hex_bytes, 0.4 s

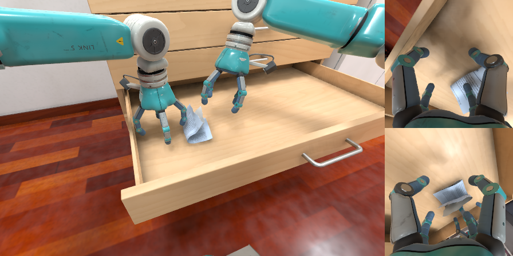R 78 231 394, -21 95 -22, -85 -29 -45, 92, tips 0 -52 123, 53 0 123, 0 53 123, -53 0 123. L -78 282 346, 3 100 3, -34 -2 94, 92, tips 0 53 123, 53 0 123, 0 -53 123, -53 0 123. Camera 607, 0 64 77, 100 0 0

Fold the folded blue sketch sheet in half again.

80F7B98376397FAB2844F8008008008008008008008008008008008008028128638048514A8439800800800800800800800800800800800800
